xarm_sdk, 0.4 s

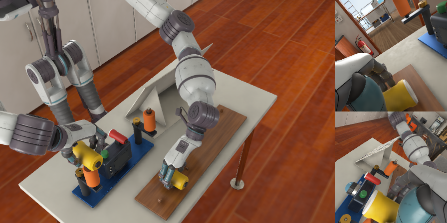R 556 -371 298, 1 6 -100, 4 100 6, 47, tips 21 24 153, 34 92 154, 9 91 154. L 720 -147 74, 0 -9 -100, -1 100 -9, 62, tips 22 -17 153, 34 -99 155, 9 -99 154. Base. Camera 1124 -718 1080, -43 57 -70, 80 60 0
right.set_servo_cartesian([556.2, -371.1, 298.1, 176.5, 0.4, 177.5])
right.set_gripper_position(338)
right.move_thumb(20.6, 24.0, 153.0)
right.move_index(33.7, 91.8, 154.3)
right.move_middle(8.7, 91.5, 153.9)
left.set_servo_cartesian([719.5, -146.8, 74.1, -175.0, -0.2, -179.3])
left.set_gripper_position(439)
left.move_thumb(21.6, -17.1, 153.0)
left.move_index(33.9, -98.8, 154.5)
left.move_middle(9.2, -99.3, 154.4)
base.move(0.0, 0.0, 0.0)

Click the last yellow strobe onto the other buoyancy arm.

right.set_servo_cartesian([556.0, -371.3, 300.6, 176.6, 0.0, 177.6])
right.set_gripper_position(234)
right.move_thumb(24.4, 63.5, 141.1)
right.move_index(31.4, 72.3, 149.5)
right.move_middle(7.8, 73.6, 148.9)
left.set_servo_cartesian([722.1, -146.8, 75.2, -175.0, -0.1, -179.3])
left.move_thumb(21.7, -17.7, 153.0)
left.move_index(33.8, -98.1, 154.5)
left.move_middle(9.2, -98.6, 154.4)
base.move(-0.1, 0.1, 0.0)
